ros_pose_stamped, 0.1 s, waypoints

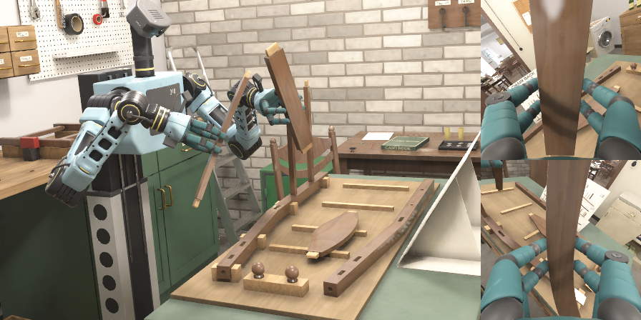R 488 -354 305, 75 46 -48, 62 -73 28, 29, tips 18 -22 130, 19 23 130, -19 24 131, -19 -23 130. L 570 -56 343, 90 -41 -17, -44 -78 -45, 48, tips 19 31 130, 19 -33 131, -19 -33 131, -19 31 131. Base. Camera 1220 -1684 599, -44 87 -22, 90 44 -7
right_pose: {position: {x: 0.4880, y: -0.3543, z: 0.3055}, orientation: {x: -0.780, y: -0.362, z: -0.507, w: 0.058}}
right_gripper: {position: 0.0292}
right_thumb: {thumb_x: 0.0180, thumb_y: -0.0225, thumb_z: 0.1299}
right_index: {index_x: 0.0186, index_y: 0.0229, index_z: 0.1304}
right_middle: {middle_x: -0.0186, middle_y: 0.0241, middle_z: 0.1307}
right_ring: {ring_x: -0.0186, ring_y: -0.0226, ring_z: 0.1301}
left_pose: {position: {x: 0.5701, y: -0.0558, z: 0.3432}, orientation: {x: -0.686, y: 0.335, z: -0.646, w: 0.015}}
left_gripper: {position: 0.0478}
left_thumb: {thumb_x: 0.0187, thumb_y: 0.0313, thumb_z: 0.1303}
left_index: {index_x: 0.0186, index_y: -0.0327, index_z: 0.1308}
left_middle: {middle_x: -0.0186, middle_y: -0.0326, middle_z: 0.1308}
left_ring: {ring_x: -0.0186, ring_y: 0.0315, ring_z: 0.1307}
base: {forward: 0.0000, left: 0.0000, turn_left: 0.000}

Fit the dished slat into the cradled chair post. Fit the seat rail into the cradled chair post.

right_pose: {position: {x: 0.4931, y: -0.3573, z: 0.2914}, orientation: {x: -0.757, y: -0.271, z: -0.592, w: 0.053}}
right_gripper: {position: 0.0142}
right_thumb: {thumb_x: 0.0179, thumb_y: 0.0057, thumb_z: 0.1169}
right_index: {index_x: 0.0186, index_y: -0.0199, index_z: 0.1029}
right_middle: {middle_x: -0.0186, middle_y: -0.0209, middle_z: 0.1024}
right_ring: {ring_x: -0.0186, ring_y: 0.0200, ring_z: 0.1028}
left_pose: {position: {x: 0.5534, y: -0.0624, z: 0.3043}, orientation: {x: -0.700, y: 0.249, z: -0.670, w: 0.005}}
left_gripper: {position: 0.0328}
left_thumb: {thumb_x: 0.0187, thumb_y: 0.0003, thumb_z: 0.1192}
left_index: {index_x: 0.0186, index_y: 0.0164, index_z: 0.1059}
left_middle: {middle_x: -0.0186, middle_y: 0.0155, middle_z: 0.1060}
left_ring: {ring_x: -0.0186, ring_y: -0.0159, ring_z: 0.1068}
base: {forward: -0.0006, left: -0.0006, turn_left: 0.000}
